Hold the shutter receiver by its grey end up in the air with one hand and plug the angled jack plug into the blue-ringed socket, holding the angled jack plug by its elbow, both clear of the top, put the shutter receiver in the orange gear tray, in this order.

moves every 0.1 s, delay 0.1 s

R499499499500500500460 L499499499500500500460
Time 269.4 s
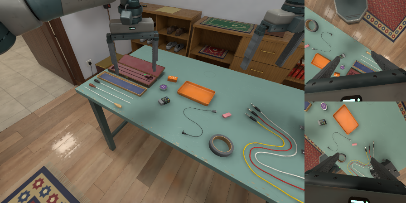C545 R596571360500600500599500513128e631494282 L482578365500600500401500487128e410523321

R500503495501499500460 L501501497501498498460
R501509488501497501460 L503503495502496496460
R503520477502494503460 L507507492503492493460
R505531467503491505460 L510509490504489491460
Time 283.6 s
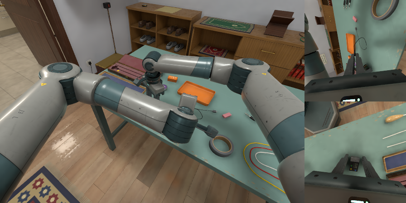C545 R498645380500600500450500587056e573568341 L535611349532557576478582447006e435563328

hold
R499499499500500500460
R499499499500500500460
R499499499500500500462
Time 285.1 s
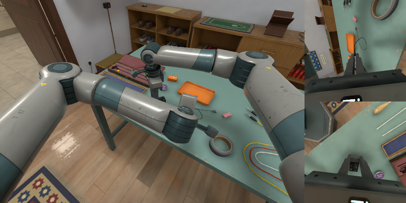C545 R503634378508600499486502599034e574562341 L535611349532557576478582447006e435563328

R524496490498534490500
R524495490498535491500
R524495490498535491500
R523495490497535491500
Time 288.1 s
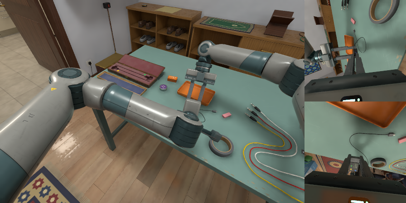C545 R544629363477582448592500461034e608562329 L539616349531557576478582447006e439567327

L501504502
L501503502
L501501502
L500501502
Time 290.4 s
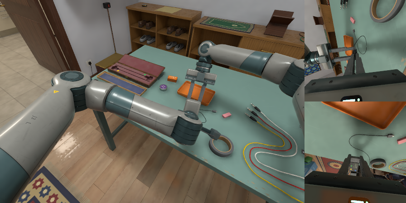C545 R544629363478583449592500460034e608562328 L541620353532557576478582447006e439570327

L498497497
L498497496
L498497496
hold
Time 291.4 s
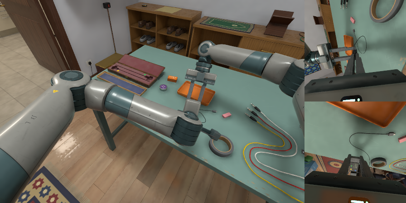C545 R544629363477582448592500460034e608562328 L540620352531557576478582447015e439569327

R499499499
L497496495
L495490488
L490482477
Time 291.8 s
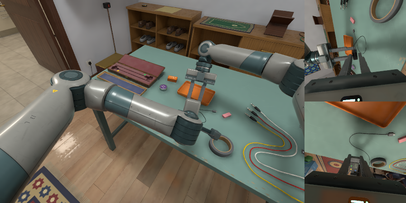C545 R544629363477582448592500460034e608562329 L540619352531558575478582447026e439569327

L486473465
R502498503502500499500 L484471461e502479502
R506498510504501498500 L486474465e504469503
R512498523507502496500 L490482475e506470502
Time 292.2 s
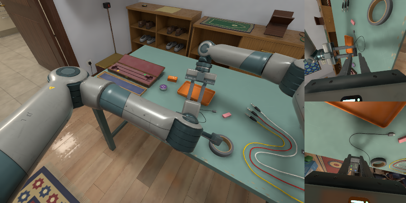C545 R544629363478583448592500460034e608562329 L536611341532558575478582447026e439563328

R519498536510504495500
R525498547513505493500 L497495494
R529497553515506492500
R531496557516506491500
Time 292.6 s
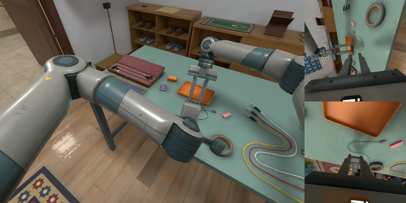C545 R551629375480589458590499456034e606559330 L534608337531558575478582447026e440558328

R532496558517507491500
R532497559517507491500
R533497559518507490500e484489509
R530500556518506490500
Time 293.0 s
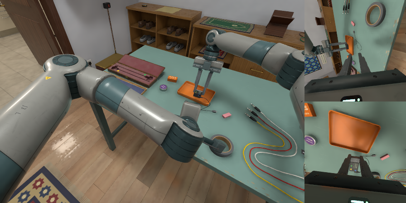C545 R561628392486595474587499450034e604557331 L534608337531558575478582447026e440558328

R526507548518506489500
R519514535516506491500
R511519520513505492500
R504517508509503495500
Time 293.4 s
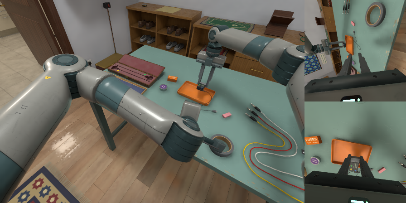C545 R570630409496600492583499444034e601555333 L534608337531558575478582446026e440558328

hold
hold
hold
hold
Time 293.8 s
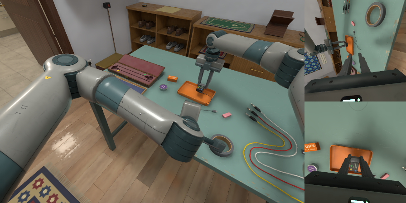C545 R571635411500600500581500442034e603556332 L534608337531558575478582447026e440558328

hold
R500505498500501500500
R500512498
R499519498
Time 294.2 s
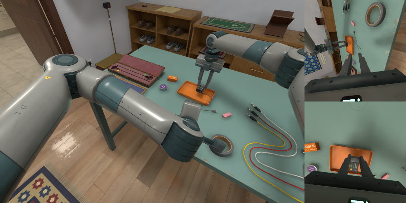C545 R571635411500600500581500441034e603556332 L534608337531558575478582447026e440558328

R499521498500501500500
R499518498
R499513498
hold
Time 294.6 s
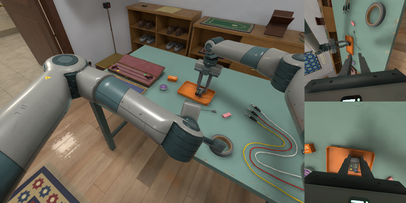C545 R571642411500600500580500441034e602560332 L534608337531558575478582446026e440558328

hold
hold
R499499498500500500522
hold
hold
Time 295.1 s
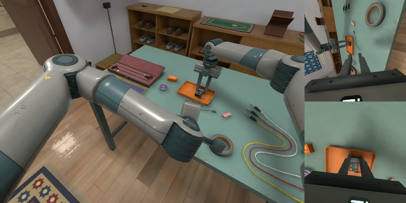C545 R571644411500600500580500440052e602561332 L534608337531558575478582447026e440558328

hold
R499497499
R499490499
R499480499
R499465499e498481503
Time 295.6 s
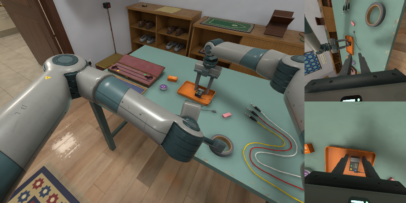C545 R571643411500600500580500440056e602561332 L534608337531558575478582446026e440558328

R500452499
R500444498
R499442498
R499451498
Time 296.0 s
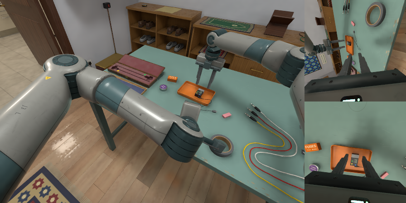C545 R571630411500600500580500440056e603554332 L534608337531558575478582447026e440558328

R499463499
R499479499
hold
hold
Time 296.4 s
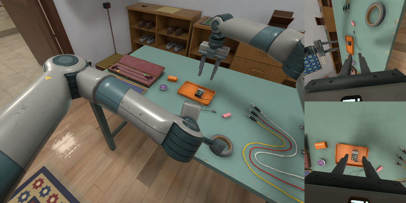C545 R571617411500600500580500440056e603548331 L534608337531558575478582447026e440558328

hold
hold
hold
hold
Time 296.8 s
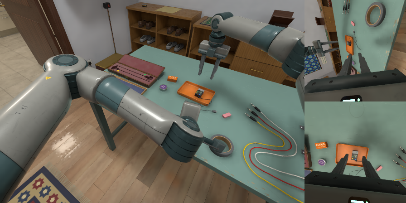C545 R571616411500600500580500440056e603548331 L534608337531558575478582446026e440558328

hold
hold
hold
hold
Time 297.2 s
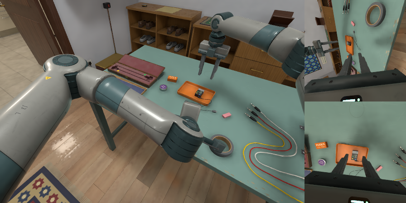C545 R571616411500600500580500440056e603548331 L534608337531558575478582447026e440558328

done
